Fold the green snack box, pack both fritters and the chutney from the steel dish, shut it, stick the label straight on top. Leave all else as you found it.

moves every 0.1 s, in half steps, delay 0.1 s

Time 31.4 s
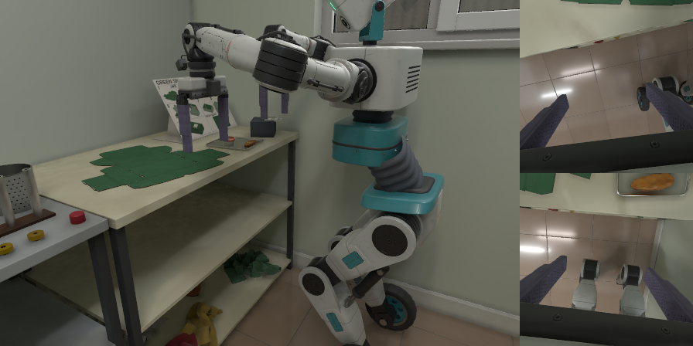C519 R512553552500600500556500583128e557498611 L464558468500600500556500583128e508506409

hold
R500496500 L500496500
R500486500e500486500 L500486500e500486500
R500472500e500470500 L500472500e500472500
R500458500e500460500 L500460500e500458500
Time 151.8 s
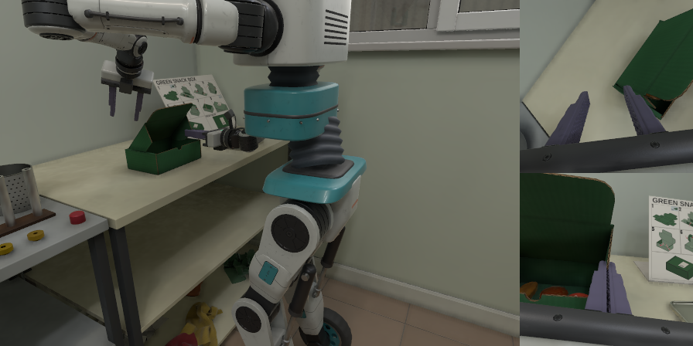C519 R431568555415501553553504585002e531547577 L395544511465579550594527523057e416482401

L520478515474526493500
L521480517474526493500
L525484519474526493500
L527488523474526493500
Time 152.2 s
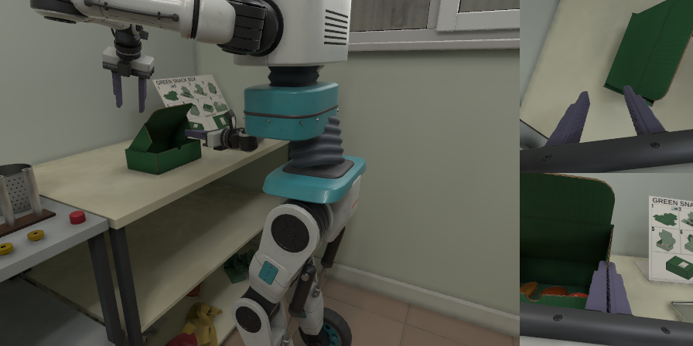C519 R431568555415501553553504585002e531547577 L399539514479590539597524499057e414475412

L529492522474526493500
L530492523474526493500
L530492523474526493500
L530494523477524494500
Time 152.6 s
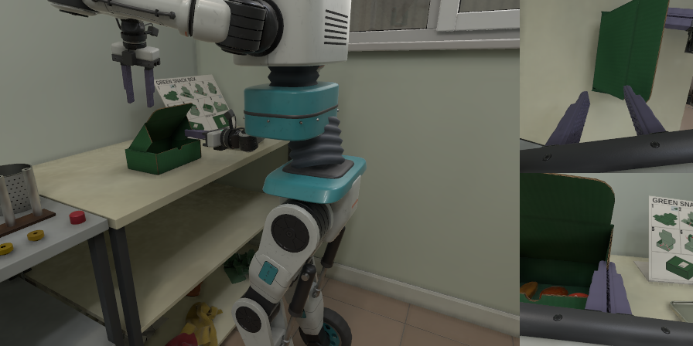C519 R431568555415501553553504585002e531547577 L405537519489596525596517477057e413471427

L530494523477524494500
L530500523475524495500
L533512524478522496500e519496574
L530528516485516496500e513504552
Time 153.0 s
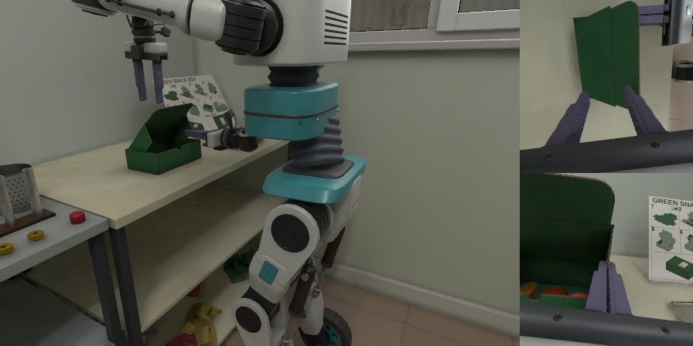C519 R431568555415501553553504585002e531547577 L413536525498600506589505455057e416469444

L527544504494508499500e503514522
L519554497498502501500
L514556496
L504558499
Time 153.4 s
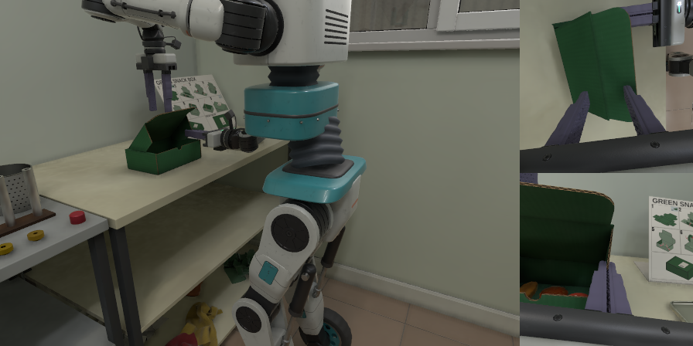C519 R431568555415500553553504585002e531547577 L419545525499600500586501450057e417472451

L493554504
L487546506
L482536510
L484524508
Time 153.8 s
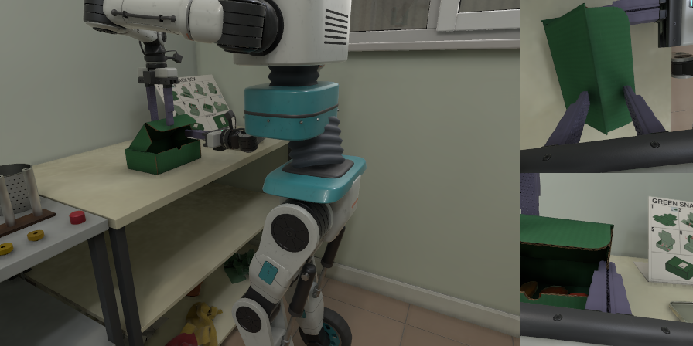C519 R431568555415500553553504585002e531547577 L418555526500600500586500450057e416477452

hold
hold
hold
hold
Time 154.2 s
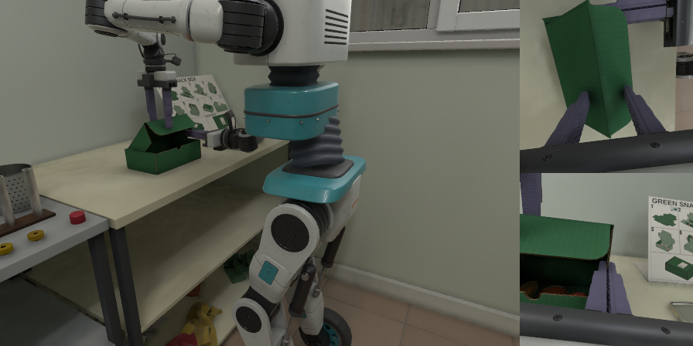C519 R431568555415500553553503584002e531547577 L417557527499600500586501450057e416479452

L494506502503500505495
L491508501506502508500
L489508502509502513495e496488483
L489508502511500517500
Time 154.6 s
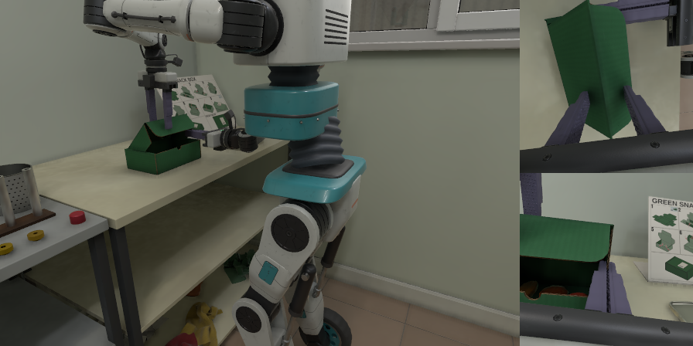C519 R431568555415500553553503585002e531547577 L416557527495600503586505449056e416479451

L491508501511500517495
L489506502512500518500
L491506504511500519495
L491506504510498518500
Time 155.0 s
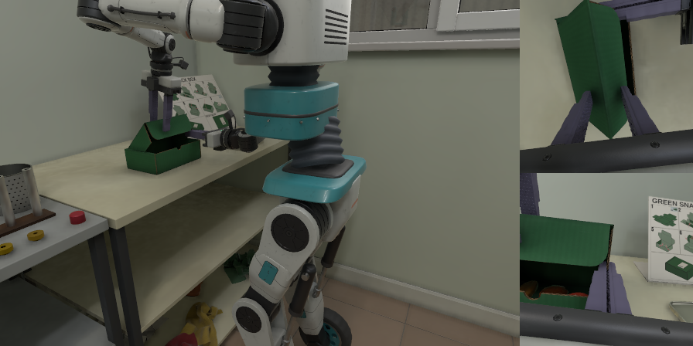C519 R431568555415500553553503584002e531547577 L415558527484598510584519449048e415476448

L491504504511498517495
L491504504510500515500
L494502502506500508495
L494502502502500503500
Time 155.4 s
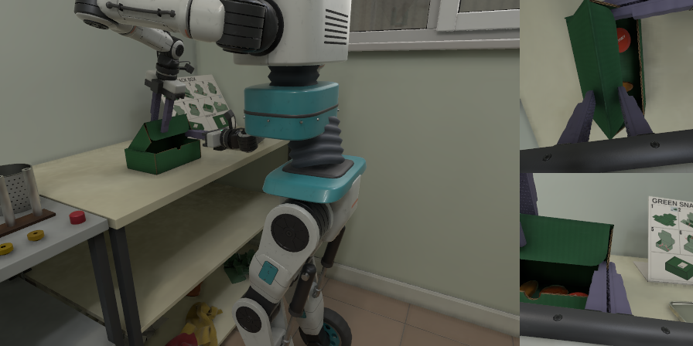C519 R431568555416501553553503584002e531547577 L414559528471594518581534452034e415475447

L497502499501500502495
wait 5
R500500500500500500500 L500500500
hold
hold
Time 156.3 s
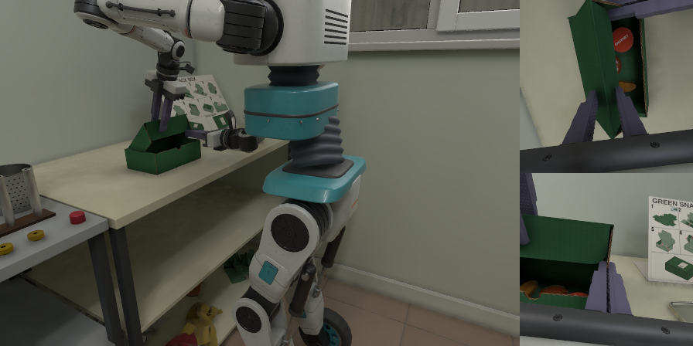C519 R431568555415501553553503585002e531547577 L413558528470594518580535452030e415475446

hold
hold
R500500500500500500510
hold
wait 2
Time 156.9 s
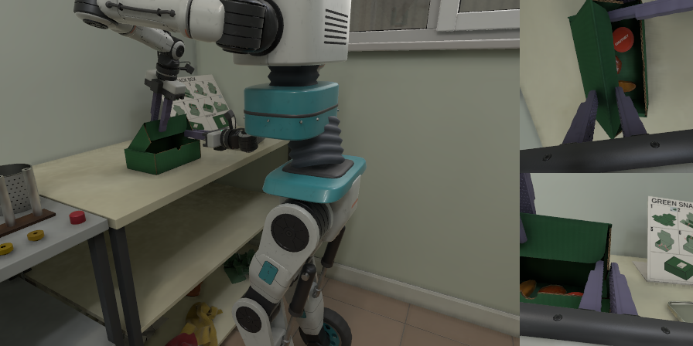C519 R432568555416501554554503584012e531547577 L413558528470594518580535452030e415475446

R506500491
R529502478
R549500476499500498500
R562494502496500493500
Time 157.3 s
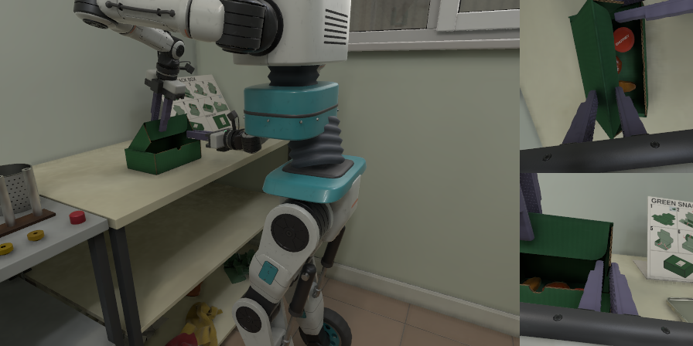C519 R436568552415501553553503585012e533548577 L413558528470594518580535452030e415475446

R559490527493500490500e545476542
R547490538493500490500e539468544
R530492533494500492500 L502506499502500503500
R514494517 L505514497509500513500
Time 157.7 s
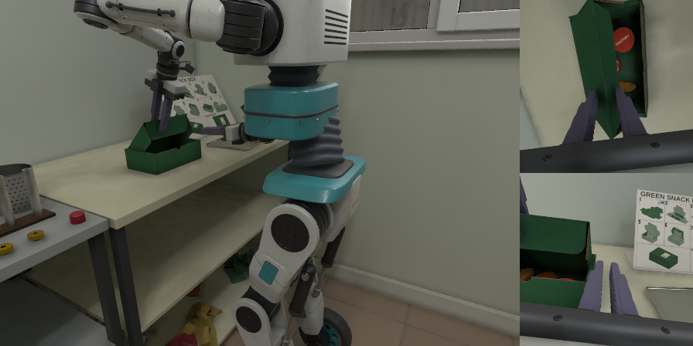C519 R448566558416510553553503585012e542544584 L413558528469593518580536452030e415475446

L510522493513500523500
L512528492515500526500
L510530493516500528500
L510530493516500528500
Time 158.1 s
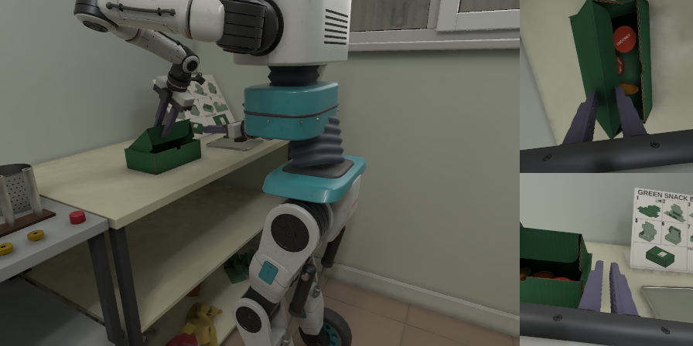C519 R449566559416511553553503584012e544542586 L415563527454584528572554457030e415476447

L508530494517500525500
L508526497515500522500
L506520498511500517500e507522524
Le506506516
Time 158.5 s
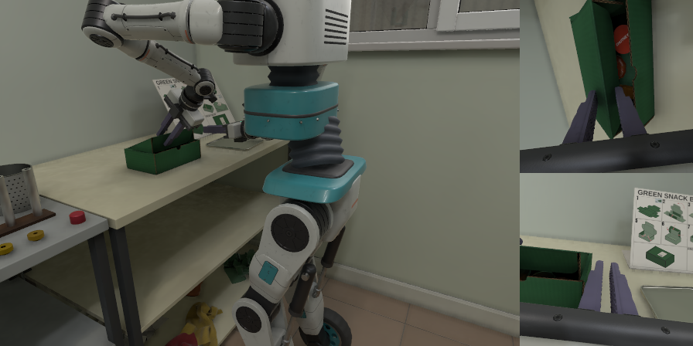C519 R449566559416511553554503584012e544542586 L417568526439570537560572464030e415484451

L502504499
hold
hold
R511498527509498489518 L501502497492500488506
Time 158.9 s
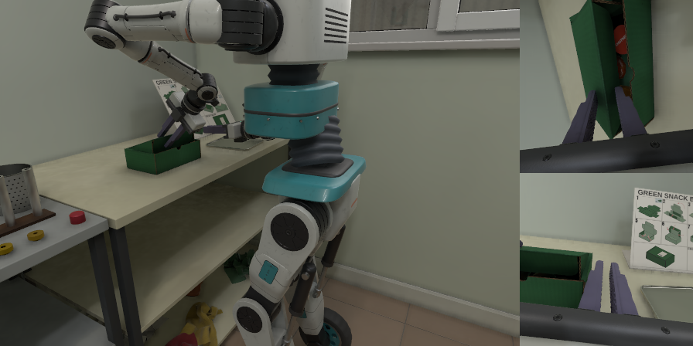C519 R449566559416511553553503584012e544542585 L417569526437568538559573465030e416485453

R522496555522494478500 L501502494485500478500
R527496566525492476500 L501500494482502473500
R527496566525494473500 L503498493483502471500
R529494568525494473500e541436543 L504498495483500471497
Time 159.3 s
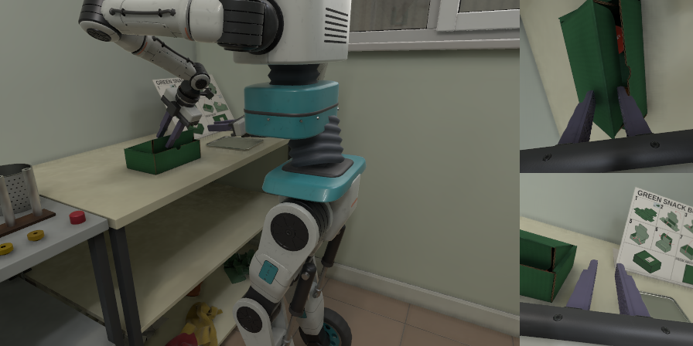C519 R453565571416516551549482586030e551533593 L418569525450581530569559458037e415481450

R530494569527492475500e543430539 L504500495481500472500
R531494568527492475500 L505502497481500472500
R532494565525494473500 L505502497483500471500
R536494565525494473500 L507506496483500471500
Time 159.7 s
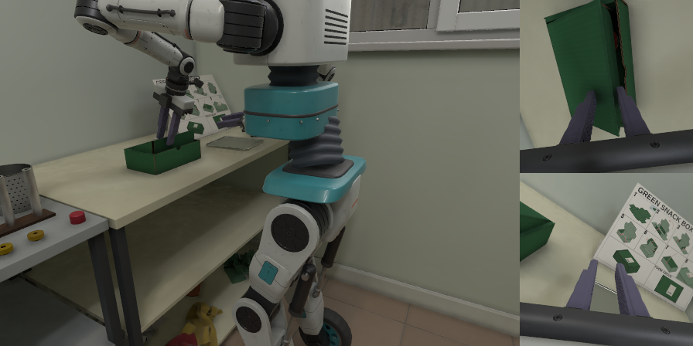C519 R459564584416521550539459582030e561518601 L419568524467592520579539452035e415478447

R540494563527494475500 L506512494481500472500
R544496562527494475500 L507520493481500472500
R549496559525492473500 L508524494482500473500
R554496555527492472500 L507528496487500480500
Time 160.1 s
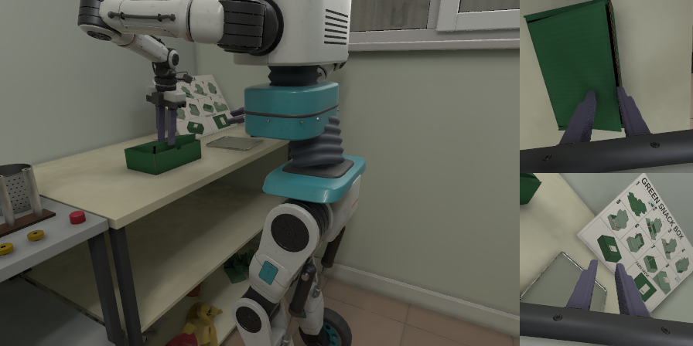C519 R469563600419529551522434572030e573504603 L420570523491599506585511448035e415481448

R559496552527494475500 L505528497491500487500
R564498549527494475500 L502520496494500492500
R570498547525494473500
R577498542525494473500
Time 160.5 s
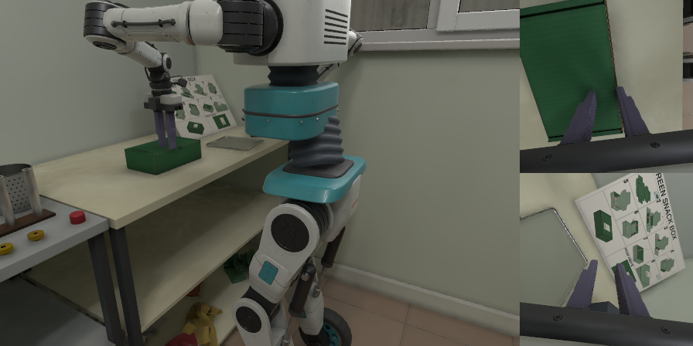C519 R481562610422533553506419559030e585491599 L421574523500600501585500448034e415485451

R582498539527492475500
R586498538527492475500e541444465
R589498536525494473500e538446463 L501504497498500501503
R589498536525494473500
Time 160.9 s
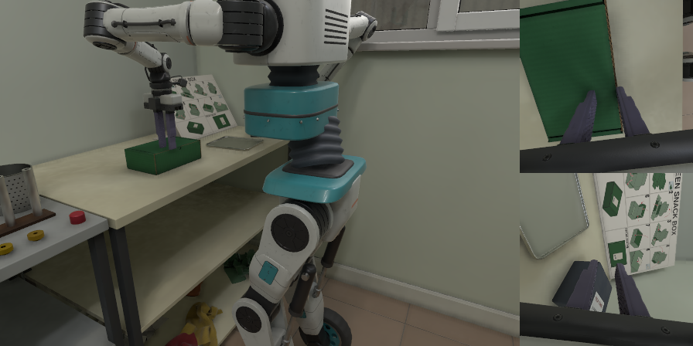C519 R499562619426538556486410541030e595478593 L421574523500600501585500448034e415485451

R591500535525494473500
R591498535527494475500
R591498535527494475500
R582498532523494477500
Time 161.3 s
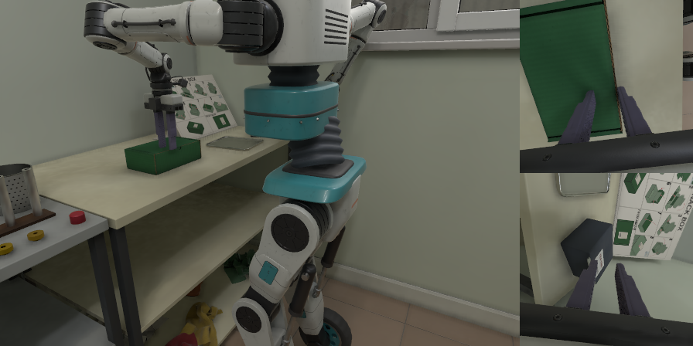C519 R522561628432540561463409519030e600467586 L421574523500600501585501447037e415485451

R566498526520494479500
R537498516
R513500505502500496500
hold
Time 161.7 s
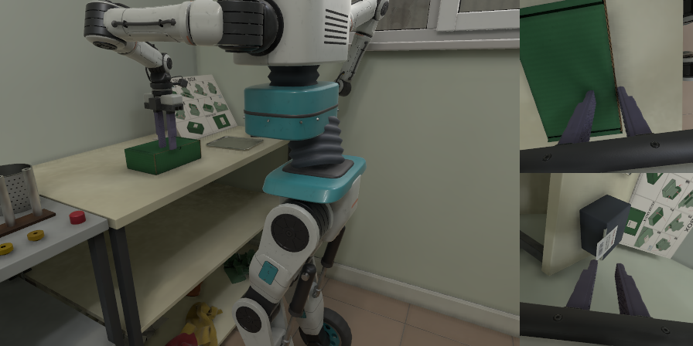C519 R534561633434541563452412507030e601462583 L421574523500600501585501447037e415485451

hold
hold
hold
R488520508503500515500 L498476504e502480503
R478542517505500528500 L493450512502498499500
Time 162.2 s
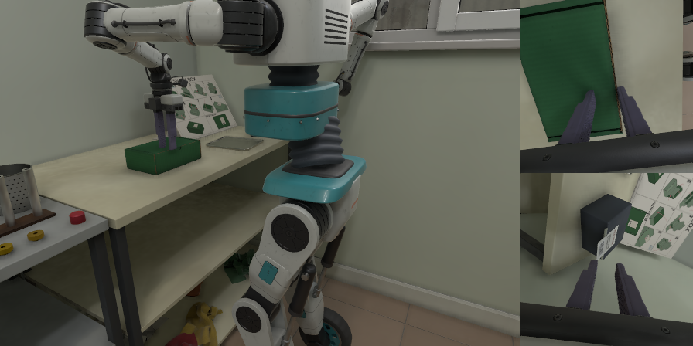C519 R534561633435541563452413507030e601461582 L421574523500600501585501447037e415485451

R472552523505500533500 L486444541507500496500
R471548525504500531500 L476456564512500492500
R465534526503500519500 L472464577513500491500
R464518529501502509500 L472468577513500491500
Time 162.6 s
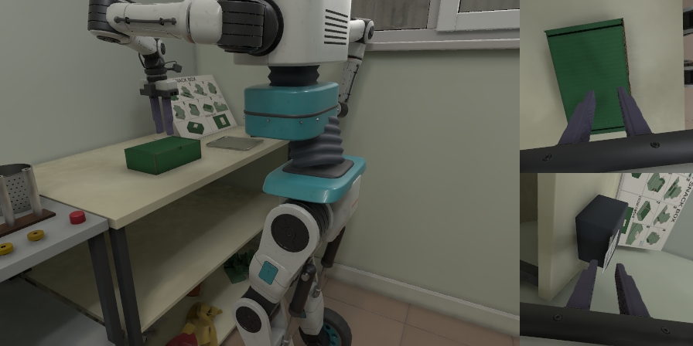C519 R527572638426522564475403504030e594481594 L417563533504600507585500448037e417482454

R469508526 L476472564513500494500
R477504520 L481480551511500495500
R488500511 L490490528
L496498508
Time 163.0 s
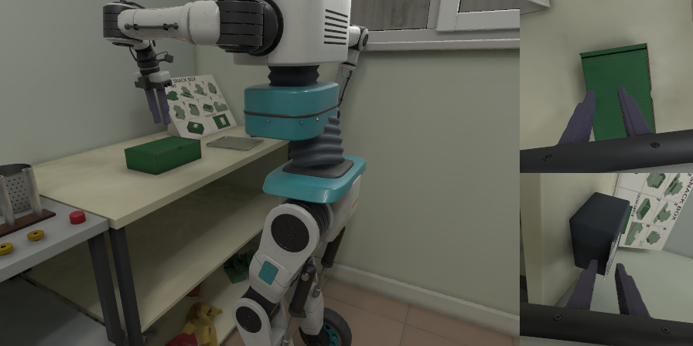C519 R521573643426519565477403504030e590487597 L413557546509598515585500448037e420484463

hold
hold
R500500500500500500470 L500500500500500500475
hold
hold
